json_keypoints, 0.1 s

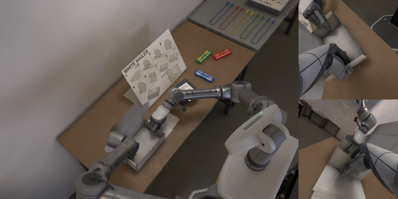R 553 -113 33, 5 45 -89, 13 88 45, 0, tips 19 44 122, 21 60 125, 7 48 68, -11 47 60. L 573 112 39, 2 43 -90, 6 90 43, 8, tips 17 -40 131, 25 -64 133, 7 -65 132, -11 -47 60. Base. Camera 96 428 1376, 37 -43 -82, -81 -58 -7
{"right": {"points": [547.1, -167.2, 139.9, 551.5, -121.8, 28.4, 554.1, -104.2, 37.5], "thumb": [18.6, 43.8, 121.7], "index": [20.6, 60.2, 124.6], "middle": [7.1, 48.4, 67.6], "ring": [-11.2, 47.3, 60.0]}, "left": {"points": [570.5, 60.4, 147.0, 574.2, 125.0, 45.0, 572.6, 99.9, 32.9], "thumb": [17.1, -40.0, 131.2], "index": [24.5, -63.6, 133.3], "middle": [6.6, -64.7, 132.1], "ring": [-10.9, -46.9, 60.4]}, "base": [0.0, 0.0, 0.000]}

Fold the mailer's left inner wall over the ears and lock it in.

{"right": {"points": [547.1, -165.7, 134.3, 549.9, -120.2, 22.8, 552.6, -102.6, 31.9], "thumb": [24.6, 54.8, 118.7], "index": [22.5, 44.8, 115.3], "ring": [-11.1, 47.1, 60.3]}, "left": {"points": [570.5, 73.4, 154.0, 573.3, 120.8, 43.4, 572.0, 101.9, 37.1], "thumb": [12.6, -53.5, 126.8], "index": [24.5, -60.6, 132.4], "middle": [6.5, -59.8, 130.6], "ring": [-10.9, -47.0, 60.3]}, "base": [0.0, -0.1, 0.000]}
